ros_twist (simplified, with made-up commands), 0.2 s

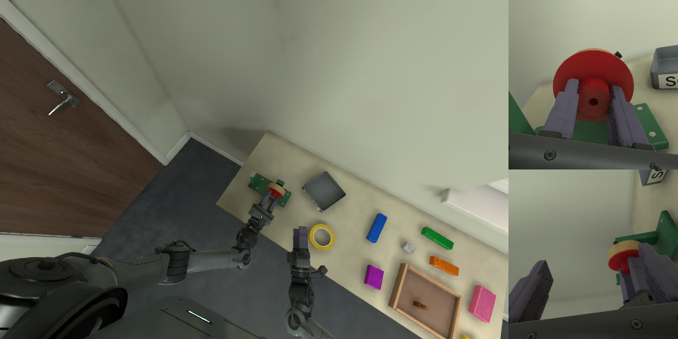R 333 -118 155, 95 32 0, 0 0 -100, 94. L 439 28 94, 99 -17 0, -15 -88 -44, 33. Base. Camera 213 22 932, 35 14 -93, 38 -92 0

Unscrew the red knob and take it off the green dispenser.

right_twist: {linear: {x: 0.000, y: 0.000, z: 0.000}, angular: {x: 0.00, y: 0.00, z: 0.00}}
right_gripper: {position: 0.094}
left_twist: {linear: {x: 0.001, y: 0.002, z: 0.001}, angular: {x: -1.17, y: 0.19, z: 0.00}}
left_gripper: {position: 0.021}
cmd_vel: {linear: {x: 0.000, y: 0.000}, angular: {z: 0.00}}
